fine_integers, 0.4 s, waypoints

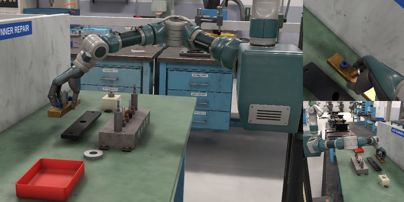R 676 -117 84, -3 7 -100, 98 20 -1, 38, tips 16 21 124, 21 75 126, 4 72 126, -12 69 121, -28 67 110. Base. Camera 172 1201 450, 15 -96 -24, -99 -16 2
67572,-11658,8441,-19439,-23810,-590,3780,1591,2054,12447,2102,7475,12568,352,7191,12565,-1222,6900,12125,-2778,6747,10954,0,0,0

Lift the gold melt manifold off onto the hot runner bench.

71293,-11657,3494,-19516,-23847,-771,2303,1997,6813,10223,2017,4399,11562,422,5631,12014,-1171,6260,11947,-2771,6732,10952,-5,38,6
